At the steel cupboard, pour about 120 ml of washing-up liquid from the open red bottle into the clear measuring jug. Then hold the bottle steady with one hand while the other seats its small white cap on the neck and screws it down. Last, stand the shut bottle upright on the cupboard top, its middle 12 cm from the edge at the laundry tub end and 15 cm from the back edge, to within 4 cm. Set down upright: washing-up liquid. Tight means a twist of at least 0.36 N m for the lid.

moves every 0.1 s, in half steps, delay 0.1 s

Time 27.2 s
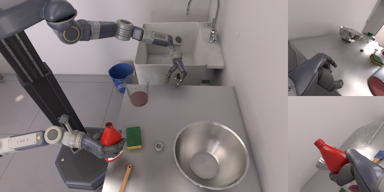C549 R466659339588521544546493411020t518526624i520568624m503553628r487558620l473566609e333660327 L524690437445560442427499568029t515484624i515423626m506456574r490460566l478461560e463634485

hold
R496498501
hold
hold
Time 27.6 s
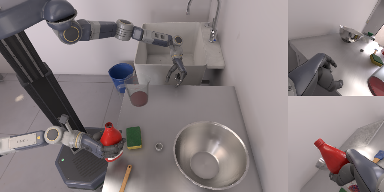C549 R466659339588521544546493411020t518526624i520568624m503553628r487558620l473566609e333660327 L524690437445560442427499568029t515484624i515423626m506456574r490460566l478461560e463634485

hold
hold
hold
hold
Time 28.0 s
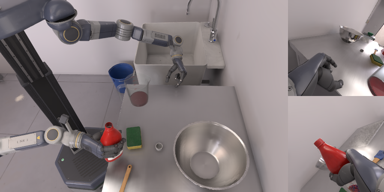C549 R466659339588521544546493411020t518526624i520568624m503553628r487558620l473566609e333660327 L524690437445560442427499568029t515484624i515423626m506456574r490460566l478461560e463634485

hold
L492494486t500499500
L488490469500502497500e484512509
L482482447504502495500e477514516
